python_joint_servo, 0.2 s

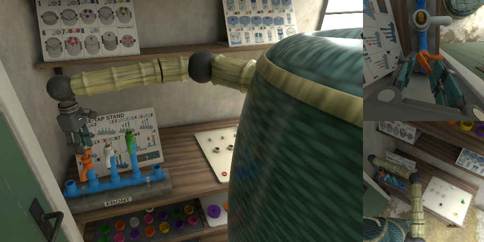R joints 92 -17 86 68 -86 -87 24, 643 434 281, -1 0 -100, -86 51 0, 40. Torso joints 773. Base. Camera -90 328 722, 81 -34 -48, -41 -91 -4
arm.servo_j([1.607, -0.289, 1.507, 1.179, -1.505, -1.518, 0.426])
arm.gripper.move(0.040)
torso.move(0.773)
base.move(0.000, 0.000, 0.000)

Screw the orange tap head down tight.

arm.servo_j([1.613, -0.291, 1.507, 1.178, -1.500, -1.521, -0.010])
torso.move(0.770)
